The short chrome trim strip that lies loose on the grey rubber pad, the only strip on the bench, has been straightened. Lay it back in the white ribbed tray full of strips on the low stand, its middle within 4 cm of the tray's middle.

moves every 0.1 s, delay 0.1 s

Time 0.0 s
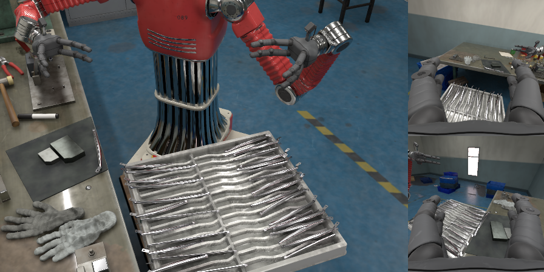C542 R398681534571507429430491429126t518426647i518574647m482574647r482426647e335693653 L548666505413507451451489586126t518574647i518426647m482426647r482574647e583733570

R500499501 L500499501
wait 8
L499499500
L493501496502502498500t500496500i500504500m500504500r500496500
L485505491504504495500t500493500i500508500m500508500r500492500
L474509485507504493500t500490500i500510500m500510500r500490500
L465512482509504491500t500490500i500510500m500510500r500490500
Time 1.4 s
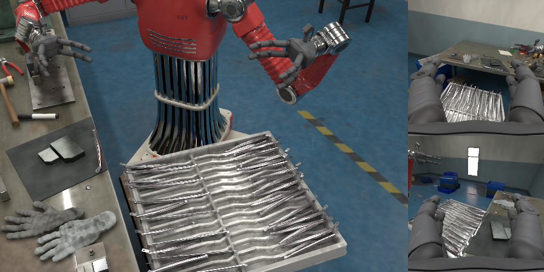C542 R398681534571507429430491429126t518426647i518574647m482574647r482426647e335693653 L545667503412511454453488587124t518570647i518430647m482430647r482570647e584731569

L458514481512502489500t500491500i500510500m500510500r500490500
L456514482513500488500t500493500i500511500m500511500r500489500
L454514484514497489500t500495500i500511500m500511500r500489500
L454514487514494489500t500495500i500511500m500511500r500489500
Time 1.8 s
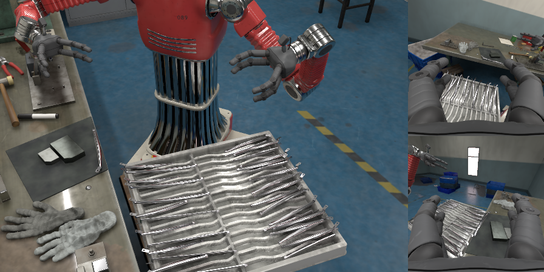C542 R398681534570507429430491429126t518426647i518574647m482574647r482426647e335693653 L529674495413531460454481587099t518558647i518443647m482443647r482557647e589723564

L456513489513492490500t500494500i500511498m500511498r500489498e509469480
L458512491513490491500t500493500i500511493m500511493r500489493e506467478
L458512492512488492500t500492500i500511489m500511489r500489489e501467475
L458512493511487493500t500491497i500511486m500511486r500489486e493472472
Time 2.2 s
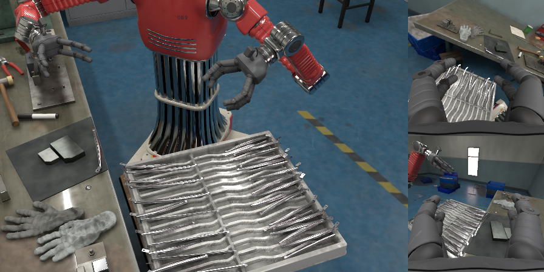C542 R398681534570507429430491429126t518426647i518574647m482574647r482426647e335693653 L510681490423551460442472577078t518551647i518457645m482457645r482543645e593709556

L458512493510486494500t500491494i500510490m500510490r500490490e480482468
L458513494510485495500t500491490i500510494m500510494r500490494e468492465
L458513495509484496500t500491488i500504498m500504498r500496498e459502466
L456514496508483497500t500491490i500503500m500503500r500497500
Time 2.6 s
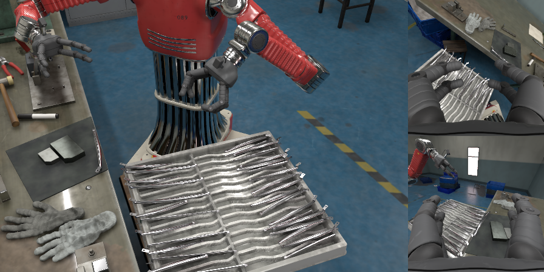C542 R398681534570507429430491429126t518426647i518574647m482574647r482426647e335693653 L494687487437564456426468560053t518539641i518471631m482471631r482529631e586701543

L455513496507483498500t500491494i500503500m500503500r500497500
L455515497507483499500t500492497
L455516497506483501500t500495500i500501500m500501500r500499500
L452519497506482502500t500501501i500507497m500507497r500493497
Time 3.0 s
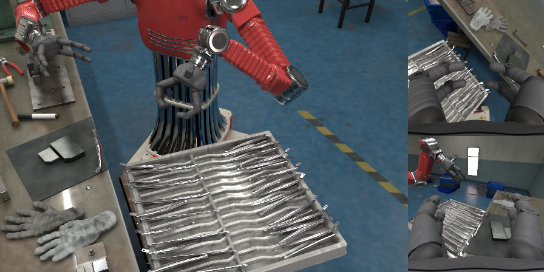C542 R398682534570507429430491429126t518426647i518574647m482574647r482426647e335693653 L476694484450571450414465537037t518528631i518475631m482475631r482525631e566704531

L451520497505483504500t500498500i500501500m500501500r500499500
L450522498505484506500
L453522499505485505500e455509497
L454523499505486502500e460494493
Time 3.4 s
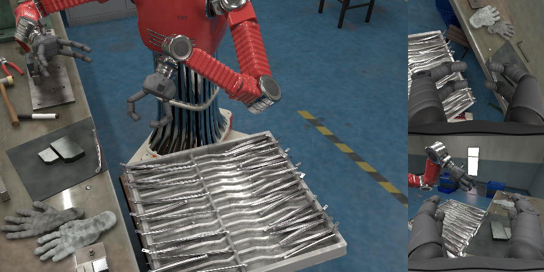C542 R398682534570507429430491429126t518426647i518574647m482574647r482426647e335693653 L457703483459573446410459512032t518525631i518477630m482477630r482523630e545708527

L459522499506487495500e463478488
L466519498507489490500e461469487
L471517499508490487500e458469490
L474517499508491486500e456471494
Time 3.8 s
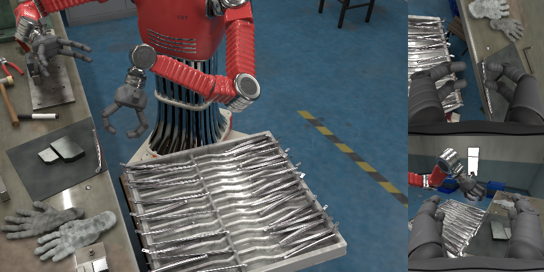C542 R398681534570507429430491429126t518426647i518574647m482574647r482426647e335693653 L440712482474580446407464491032t518524631i518476631m482476631r482524631e528702523

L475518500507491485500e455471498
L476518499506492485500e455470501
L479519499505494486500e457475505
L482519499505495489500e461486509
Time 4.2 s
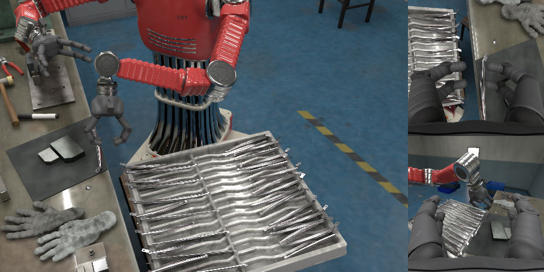C542 R398681534570507429430491429126t518426647i518574647m482574647r482426647e335693653 L430721481498588453404485476032t518524631i518476631m482476631r482524631e510689521

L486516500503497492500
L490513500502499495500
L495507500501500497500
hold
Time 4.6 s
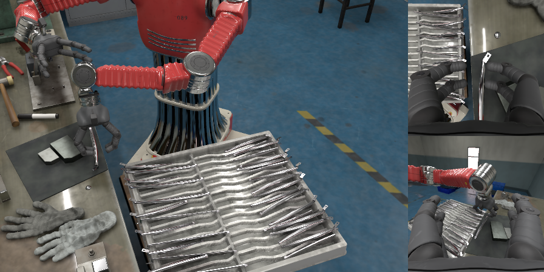C542 R398682534570507429430491429126t518426647i518574647m482574647r482426647e335693653 L424728481512590458404499471032t518524631i518476631m482476631r482524631e496685525

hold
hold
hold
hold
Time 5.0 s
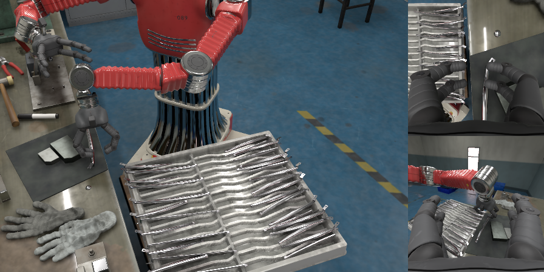C542 R398681534571507429430491429126t518426647i518574647m482574647r482426647e335693653 L424729481513590458404500471032t518524631i518476631m482476631r482524631e495685525

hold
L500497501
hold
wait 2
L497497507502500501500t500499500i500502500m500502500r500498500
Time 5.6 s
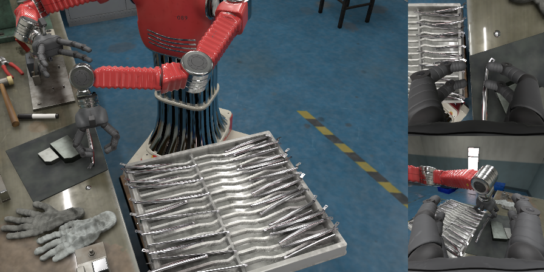C542 R398681534571507429430491429126t518426647i518574647m482574647r482426647e335693653 L424729481513590458404500471032t518524631i518476631m482476631r482524631e495685525

L494496514505500502500t500496500i500505500m500505500r500495500
L489495523509499503500t500496500
L486495528511499504500t500496500i500505500m500505500r500495500
L483495533512499504500t500497500
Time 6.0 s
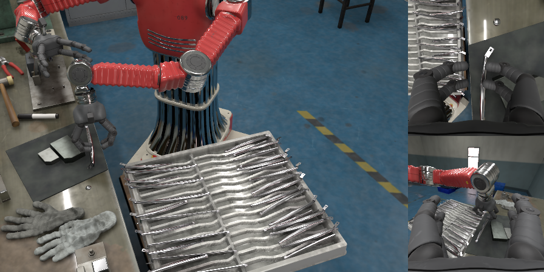C542 R398681534571507429430491429126t518426647i518574647m482574647r482426647e335693653 L421728487510594466405500470024t518521631i518480631m482480631r482520631e494685526

L483496535513499504500t500499500i500501500m500501500r500499500
L483498536514499505500t500499498i500505498m500505498r500495498e490499505
L482502536515499505500t500500499i500501500m500501500r500499500e491499505
L484505530513499504500t500499499i500502499m500502499r500498499
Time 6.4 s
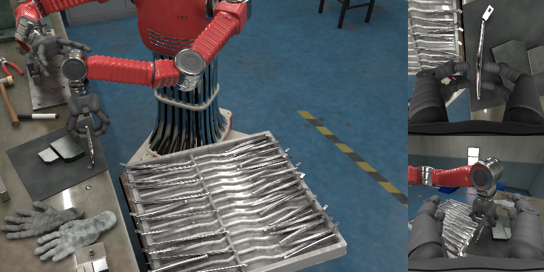C542 R398681534571507429430491429126t518426647i518574647m482574647r482426647e335693653 L413728502504599484405499469019t518519630i518484630m482484630r482516630e490686528

L488510524511499503500t500499501i500498501m500498501r500502501
L493511515508500503500
L497510508505500502500
L499505503
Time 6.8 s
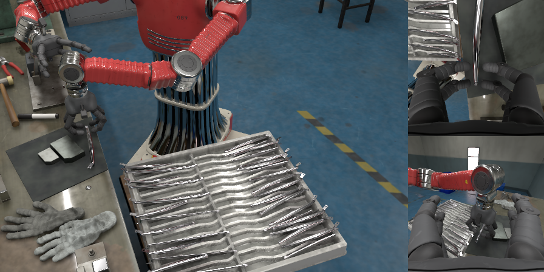C542 R398682534571507429430491429126t518426647i518574647m482574647r482426647e335693653 L409732511500600498405500468018t518518630i518483630m482483630r482517630e487688531

L500501501
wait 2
L500499501
L500501503501499500500
L500502504
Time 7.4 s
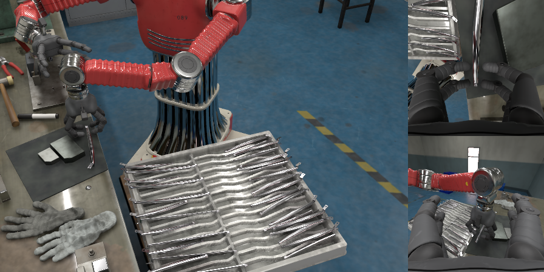C542 R398681534571507429430491429126t518426647i518574647m482574647r482426647e335693653 L408733511500600499405500468019t518518631i518483630m482483630r482517630e487689531

L500503503500499500500
L500503502500499500500
L500503501
L500503501500499500500
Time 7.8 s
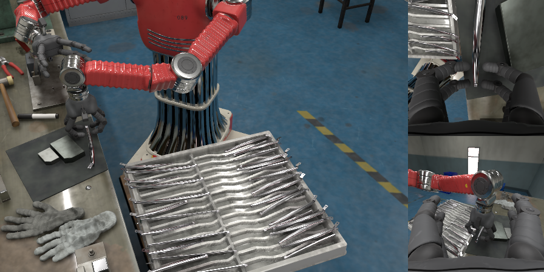C542 R398681534571507429430491429126t518426647i518574647m482574647r482426647e335693653 L408735512500600500406500467019t518518631i518483630m482483630r482517630e487690531

L500503501
L500504501
L501504500
L501504500
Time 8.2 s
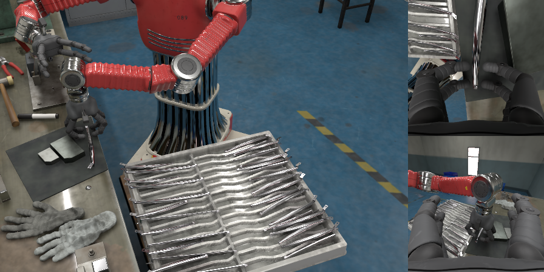C542 R398681534571507429430491429126t518426647i518574647m482574647r482426647e335693653 L408737512500600500406500466019t518518631i518483630m482483630r482517630e487691531

L500503500
L500498501
hold
hold
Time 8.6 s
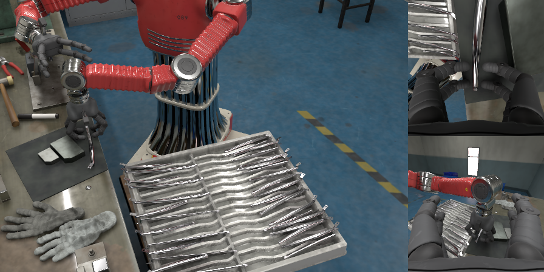C542 R398681534571507429430491429126t518426647i518574647m482574647r482426647e335693653 L408738512500600500406500466019t518518630i518483630m482483630r482517630e487691532

hold
L501499500
hold
Lt500497500i500503500m500503500r500497500
Lt500494500i500505500m500505500r500495500
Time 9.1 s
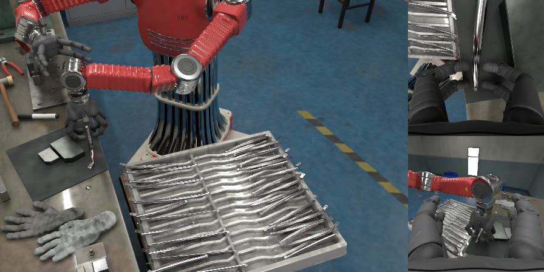C542 R398681534571507429430491429126t518426647i518574647m482574647r482426647e335693653 L408738512500600500406500466019t518518630i518483631m482482631r482517630e487691531

hold
Li500505500m500505500r500495500
Lt500497500i500505500m500505500r500495500
Lt500502500i500505500m500505500r500495500
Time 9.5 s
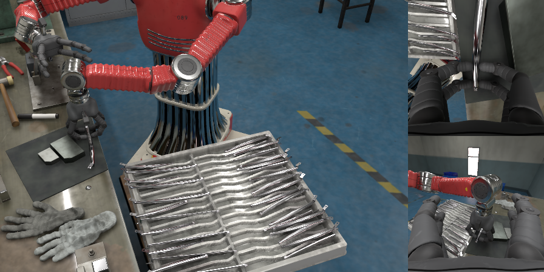C542 R398681534571507429430491429126t518426647i518574647m482574647r482426647e335693653 L408738512500600500406500466008t518512631i518488631m482488631r482512631e487691531

Li500500499m500502500r500495500
Lt500499499i500503498m500503498r500497498
Lt500496498i500505496m500505496r500494496
Li500506497m500506496
Li500507497m500507496r500493496
Lt500496498
